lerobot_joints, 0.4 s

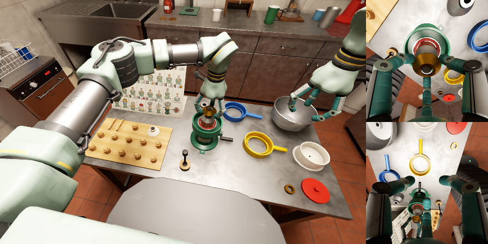R joints 109 50 -99 97 -116 115 35, 503 -300 1069, 0 0 -100, -89 45 0, 54, tips 0 -35 147, 30 17 147, -30 17 146. L joints 92 8 -93 75 -122 107 22, 546 -12 968, 0 0 -100, 98 -20 0, 53, tips 0 34 146, 30 -17 146, -30 -17 146. Torso joints 381. Base. Head 11 50. Camera 102 12 1411, 63 12 -77, 19 -98 0
{"right_j1.pos": 108.8, "right_j2.pos": 50.4, "right_j3.pos": -99.1, "right_j4.pos": 97.2, "right_j5.pos": -115.7, "right_j6.pos": 114.6, "right_j7.pos": 35.1, "right_grip.pos": 38, "right_thumb_x.pos": 0.0, "right_thumb_y.pos": -34.6, "right_thumb_z.pos": 146.6, "right_index_x.pos": 30.3, "right_index_y.pos": 17.3, "right_index_z.pos": 146.7, "right_middle_x.pos": -30.3, "right_middle_y.pos": 17.3, "right_middle_z.pos": 146.4, "left_j1.pos": 91.7, "left_j2.pos": 7.7, "left_j3.pos": -92.6, "left_j4.pos": 75.3, "left_j5.pos": -121.8, "left_j6.pos": 106.5, "left_j7.pos": 22.0, "left_grip.pos": 37, "left_thumb_x.pos": 0.0, "left_thumb_y.pos": 34.3, "left_thumb_z.pos": 146.4, "left_index_x.pos": 30.1, "left_index_y.pos": -17.2, "left_index_z.pos": 146.2, "left_middle_x.pos": -30.1, "left_middle_y.pos": -17.4, "left_middle_z.pos": 146.2, "t1.pos": 381.0, "forward.pos": 0.0, "left.pos": 0.0, "turn_left.pos": 0.0, "pan.pos": 10.7, "tilt.pos": 50.1}

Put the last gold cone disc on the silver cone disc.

{"right_j1.pos": 108.8, "right_j2.pos": 50.4, "right_j3.pos": -99.1, "right_j4.pos": 97.2, "right_j5.pos": -115.7, "right_j6.pos": 114.6, "right_j7.pos": 35.1, "right_grip.pos": 38, "right_thumb_x.pos": 0.0, "right_thumb_y.pos": -34.7, "right_thumb_z.pos": 146.6, "right_index_x.pos": 30.4, "right_index_y.pos": 17.4, "right_index_z.pos": 146.6, "right_middle_x.pos": -30.4, "right_middle_y.pos": 17.4, "right_middle_z.pos": 146.3, "left_j1.pos": 88.1, "left_j2.pos": 7.6, "left_j3.pos": -93.5, "left_j4.pos": 74.9, "left_j5.pos": -123.5, "left_j6.pos": 103.3, "left_j7.pos": 23.4, "left_grip.pos": 27, "left_thumb_x.pos": 0.0, "left_thumb_y.pos": 29.3, "left_thumb_z.pos": 145.2, "left_index_x.pos": 24.2, "left_index_y.pos": -13.9, "left_index_z.pos": 144.7, "left_middle_x.pos": -24.2, "left_middle_y.pos": -13.9, "left_middle_z.pos": 144.5, "t1.pos": 381.0, "forward.pos": 0.0, "left.pos": 0.0, "turn_left.pos": 0.0, "pan.pos": 10.7, "tilt.pos": 50.1}
